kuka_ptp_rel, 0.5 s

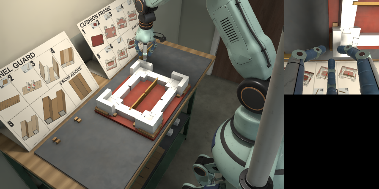R joints 19 29 91 6 50 -82, 500 -165 117, 3 2 -100, 50 87 3, 31, tips 0 -24 147, 20 12 147, -20 12 147. Torso joints 255. Base. Camera -5 645 782, 39 -60 -70, -85 -53 -1

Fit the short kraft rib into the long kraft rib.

PTP_REL {A1 6.15, A2 16.98, A3 -28.68, A4 -0.49, A5 13.15, A6 -5.03}
GRIP(31.1)
